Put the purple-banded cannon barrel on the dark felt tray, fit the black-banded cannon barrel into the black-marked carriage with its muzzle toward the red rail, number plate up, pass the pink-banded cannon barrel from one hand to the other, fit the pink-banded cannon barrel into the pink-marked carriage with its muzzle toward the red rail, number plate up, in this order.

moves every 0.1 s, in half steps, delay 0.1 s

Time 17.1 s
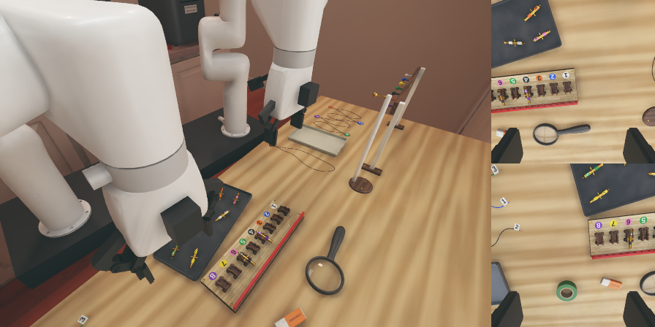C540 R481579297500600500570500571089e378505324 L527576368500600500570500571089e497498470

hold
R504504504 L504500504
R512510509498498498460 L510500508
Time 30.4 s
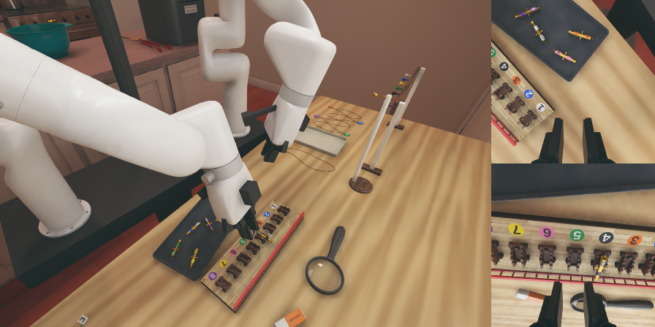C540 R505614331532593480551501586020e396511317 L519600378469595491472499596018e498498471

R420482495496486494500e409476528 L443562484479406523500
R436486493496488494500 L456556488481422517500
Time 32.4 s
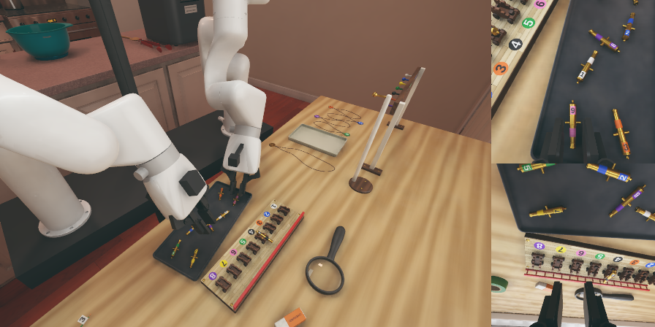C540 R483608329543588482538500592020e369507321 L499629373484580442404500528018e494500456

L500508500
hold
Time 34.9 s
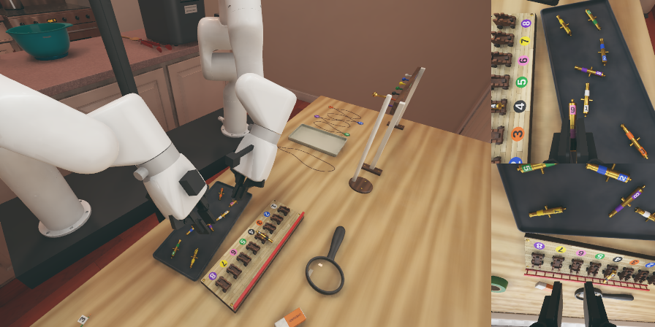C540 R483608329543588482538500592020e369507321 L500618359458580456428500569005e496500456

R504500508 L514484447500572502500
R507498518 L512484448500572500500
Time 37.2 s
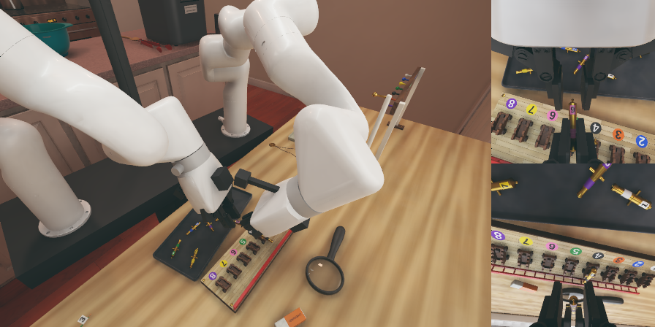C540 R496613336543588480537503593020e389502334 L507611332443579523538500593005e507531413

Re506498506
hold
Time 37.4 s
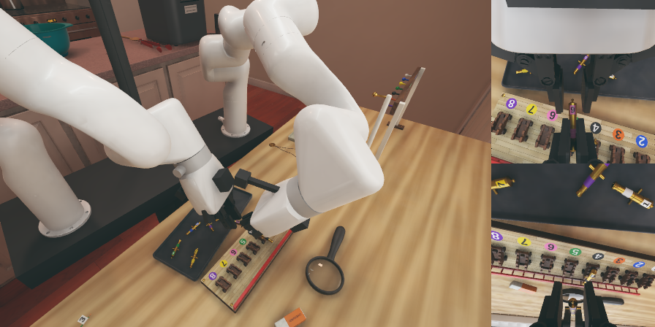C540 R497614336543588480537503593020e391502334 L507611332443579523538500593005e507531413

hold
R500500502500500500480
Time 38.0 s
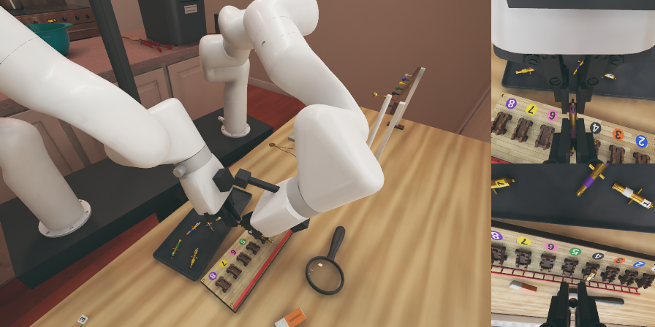C540 R497614336543588480537503593008e391502335 L507611332443579523538500593005e507531413

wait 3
L500500500500502500524
hold
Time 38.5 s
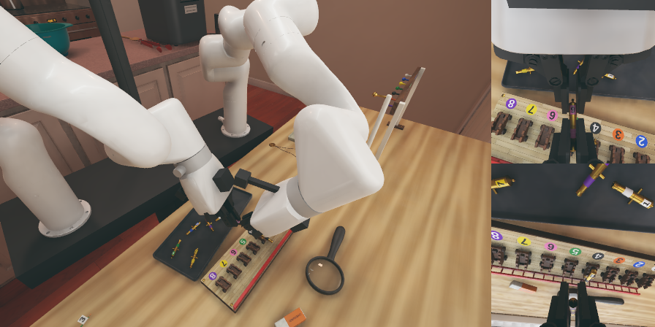C540 R497614336543588480537503593008e391502335 L507611332443579523538500593005e507531413

hold
L500500500
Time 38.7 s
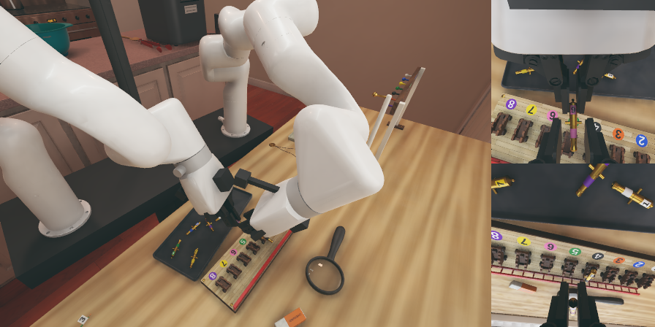C540 R497614336543588480537503593008e391502335 L507611332443579524539500592029e507531412

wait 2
L502498498
L506494496
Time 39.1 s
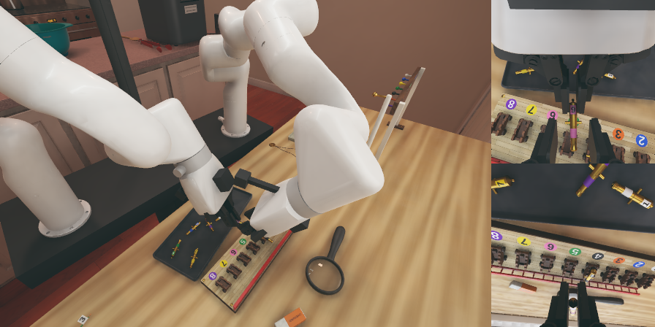C540 R497614336543588480537503593008e391502335 L507611332443579524539500592030e507531412

L512488491
R500500498 L521480485
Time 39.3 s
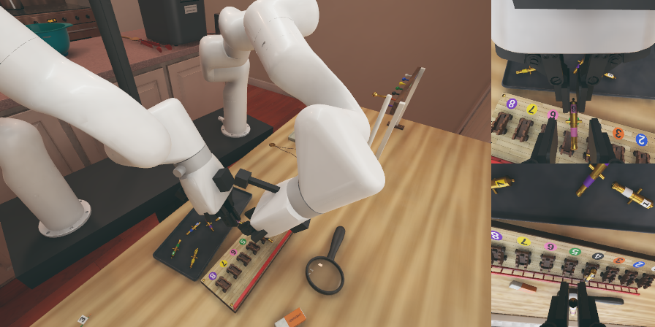C540 R497614336543588480537503593008e391502335 L507611332443579524539500592030e507531412

R502506494500504500500 L528476489
R505514486502510500500 L536476506
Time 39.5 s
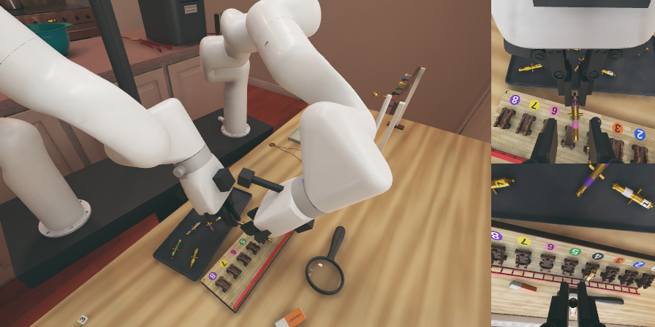C540 R497614336543588480537503593008e391502335 L509609331444579524538500592030e508533411

R507522478502514502500 L543480528
R507528470502518502500 L548484548e501466524
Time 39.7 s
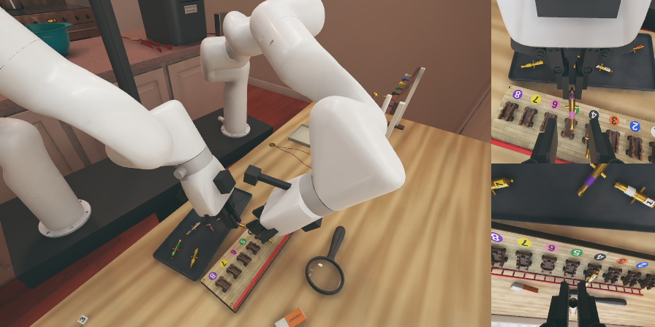C540 R497615335543588480539502592008e392503333 L512606331444579524539500592030e510534411

R507534470502518502500 L550486558
R507536468504518500500 L551486564
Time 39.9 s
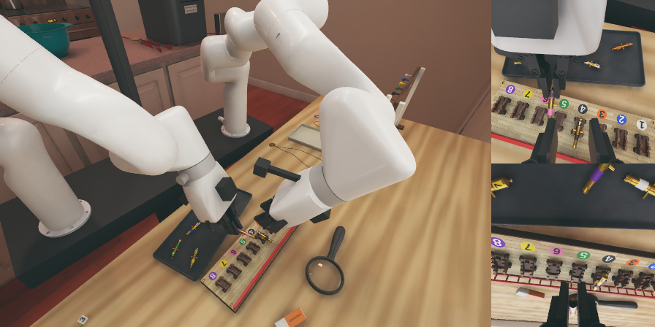C540 R498618332541589478545502589008e394504329 L517605335444579524539500592030e511531414

R507532470504518502500 L549486560
R507524476502520502500 L546488556
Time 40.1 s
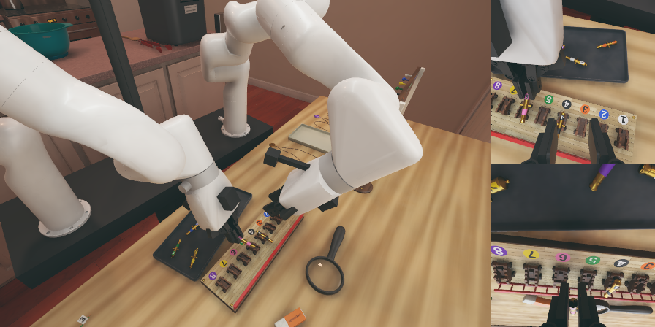C540 R499621329539589477550501587008e397507325 L522603341443579524539500592030e511527417

R505516486502516502500 L534490543500500500500
R502510492502512500500 L523494527
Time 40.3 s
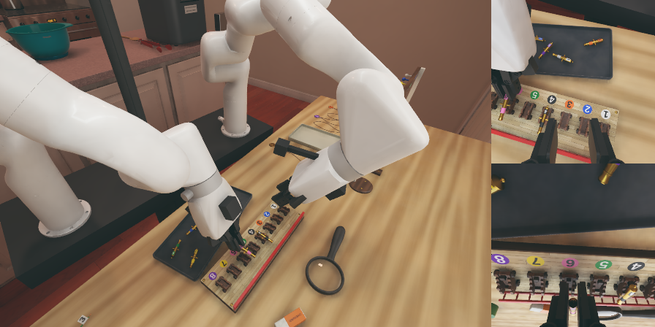C540 R500624327536590475556500583008e399509322 L527602347443579524538500592030e512523420

R500506494502508500500 L511496512
hold
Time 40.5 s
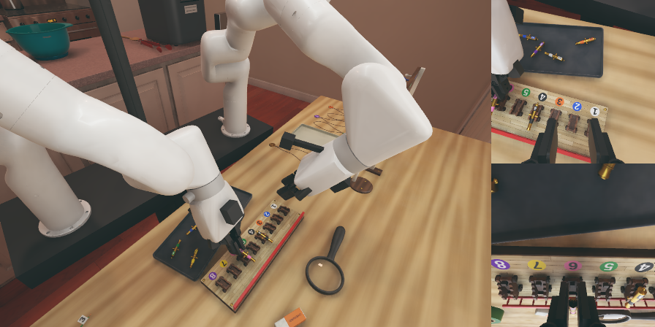C540 R500625325535590474560500580008e400510321 L530601350443579523538500593030e512522422

hold
hold
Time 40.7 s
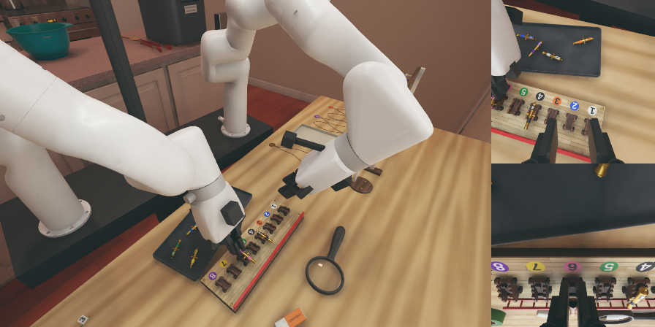C540 R500626325534590474561500579008e400510321 L530601351443579523538500592030e512521422

hold
R500500500498500500500
R500502500
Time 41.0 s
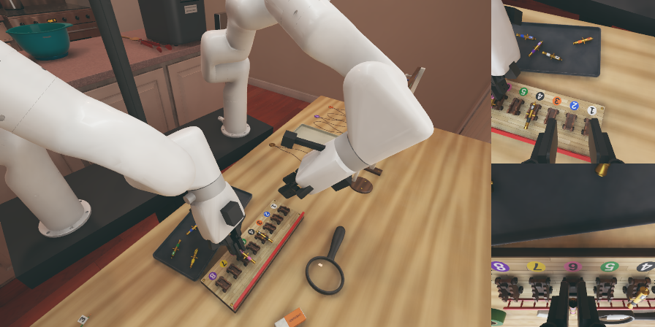C540 R500626325534590474561500579008e400510321 L530601351443579523538500592030e512521422

R500506500
R500510500
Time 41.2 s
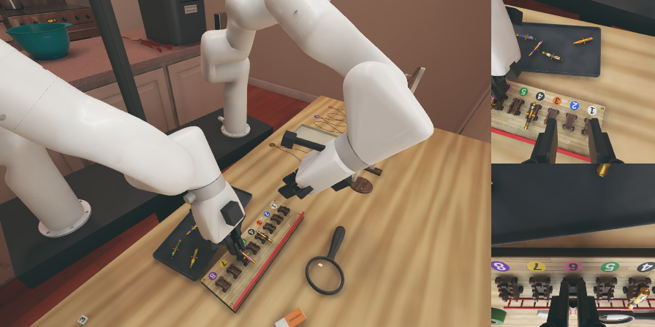C540 R500626325534590473561500579008e400510321 L530601351443579523538500592030e512522422

R500510500
R500508502
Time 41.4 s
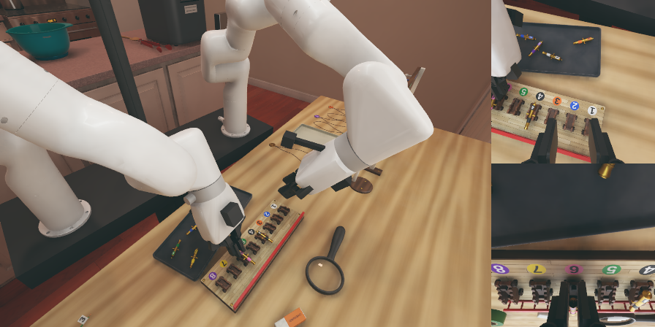C540 R500627325534590473561501579008e401511320 L530601351443579523538500592030e512522422

hold
R500502500500500500512
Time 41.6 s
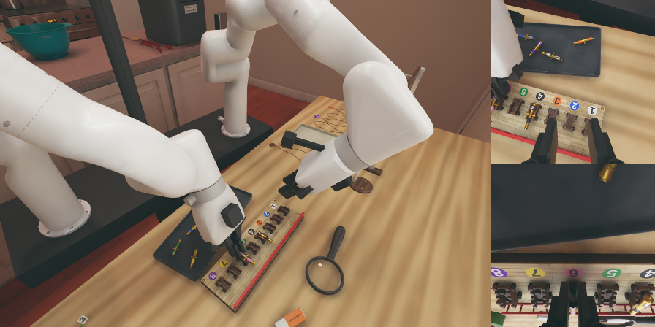C540 R500628325534590473561501579008e401511320 L530601351443579523538500592030e512522422

R500502500
hold
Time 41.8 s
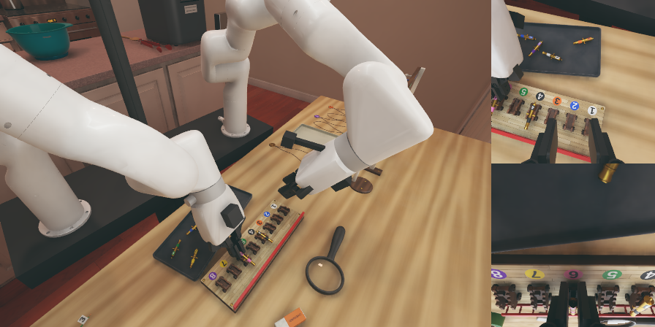C540 R500628325534590473561501579012e401511319 L530601351443579523538500592030e512522422

hold
hold
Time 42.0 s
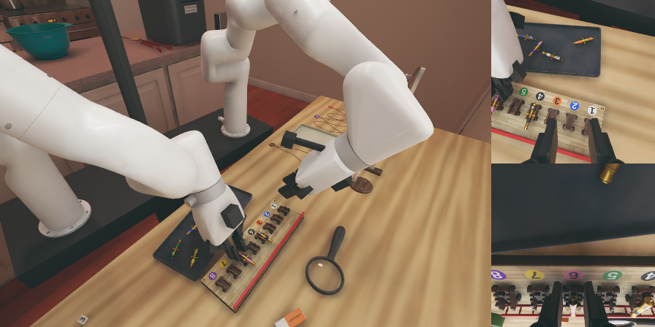C540 R500628325534590473561501579020e401511319 L530601351443579523538500592030e512522422

hold
R498496502
R498490502
R494482504e489484522
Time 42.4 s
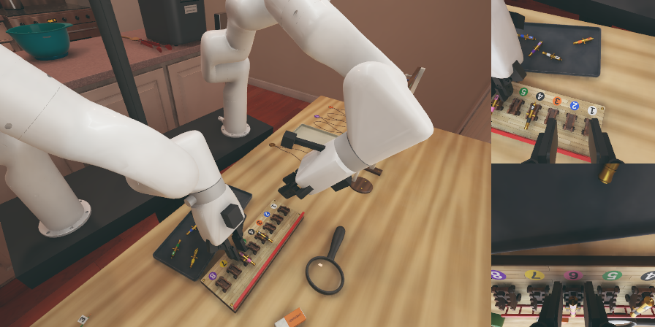C540 R500628325534590473561501579020e401511319 L530601351443579523538500592030e512522422

R492472506500500500517
R488458511
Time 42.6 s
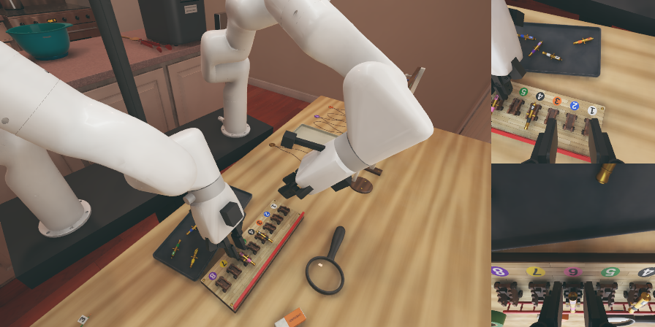C540 R499626326534590473561500579020e400510321 L530601351443579523538500592030e512522422

R485446513
R485438515
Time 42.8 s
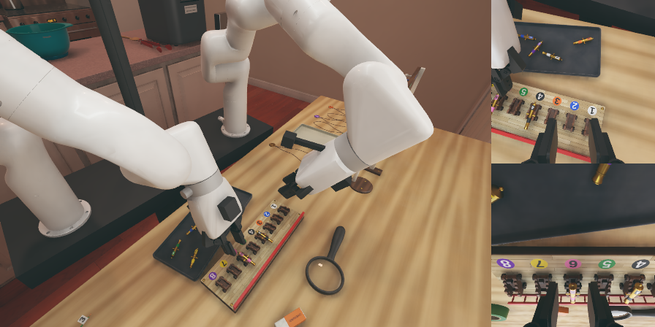C540 R498622327534590473561500579035e398507325 L530601351443579523538500592030e512522422

R485436517
R485444515
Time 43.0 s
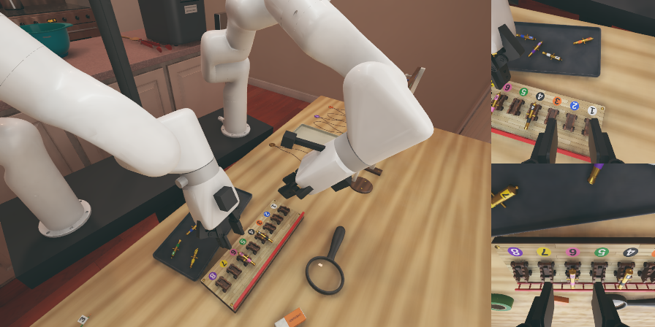C540 R497616328535590473561500579037e393503332 L530601351443579523538500592030e512522422

R485454513
R488470505
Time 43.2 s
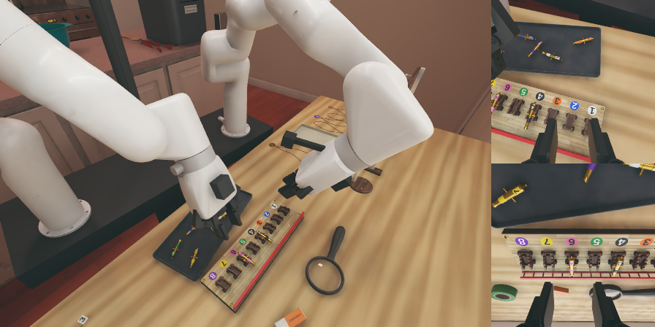C540 R495610330535590473561500579037e389500339 L530601351443579524538500592030e512522422

R496480502
R500490502
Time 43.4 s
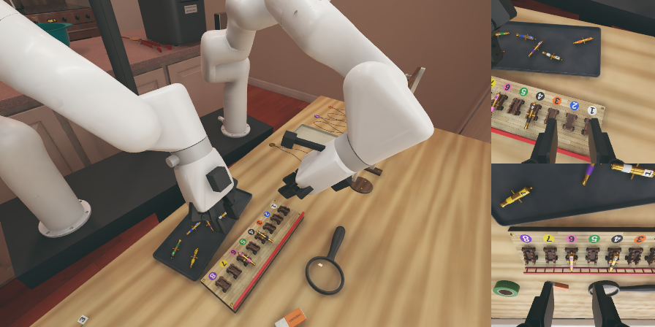C540 R494607331535590473561500579037e385501336 L530601351443579523538500592030e512522422

hold
L500500500
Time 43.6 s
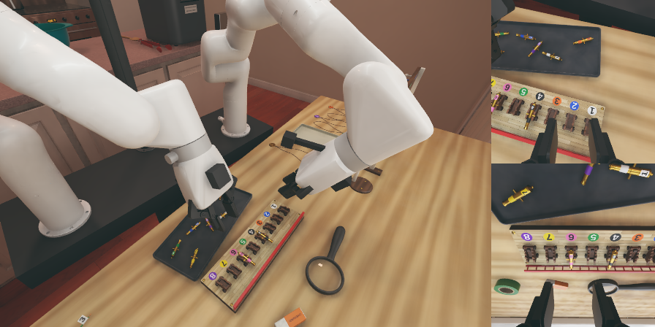C540 R494606331535590473561500579037e384501335 L530601351443579523538500592030e512522422

R500500500
hold
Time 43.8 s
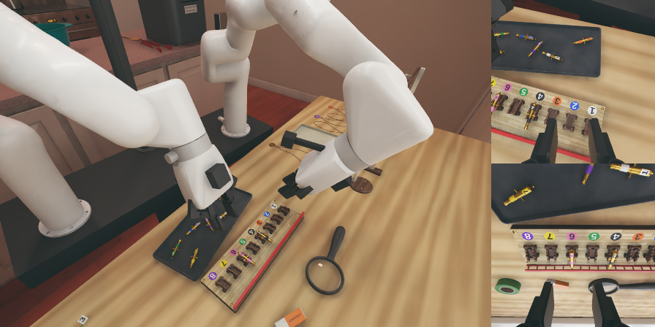C540 R494605331534590473561500579037e384501335 L530601351443579523538500592030e512522422

hold
hold
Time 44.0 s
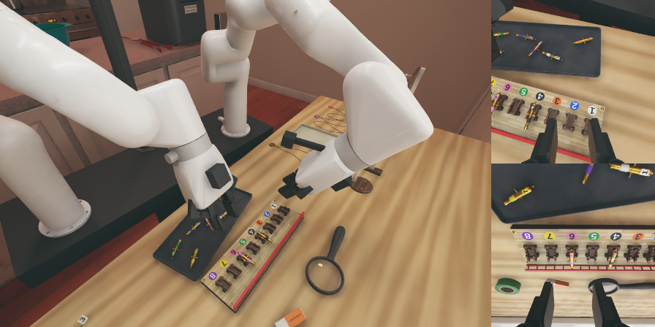C540 R494605331534590473561501579037e384501335 L530601351443579523538500592030e512522422

hold
hold
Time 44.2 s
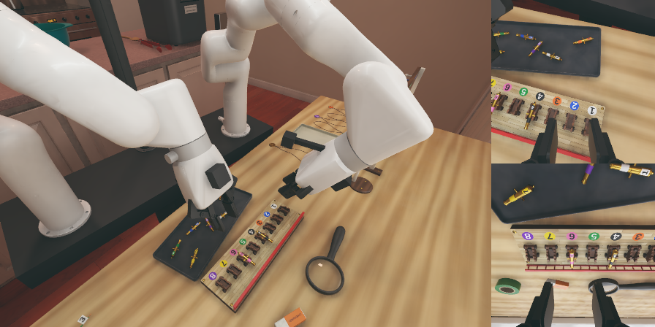C540 R494605331534590473561501579037e384501335 L530601351443579523538500592030e512522422

hold
hold
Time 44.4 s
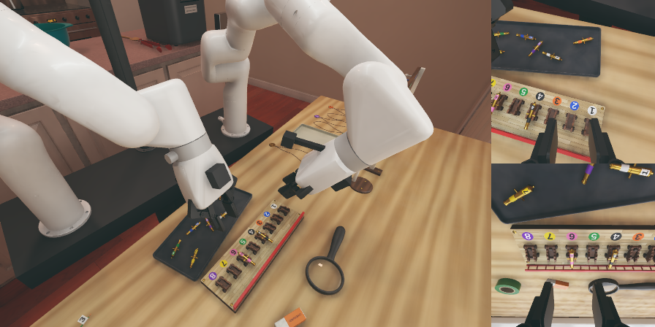C540 R494605331534590473561501579037e384501335 L530601351443579523538500592030e512522422

done
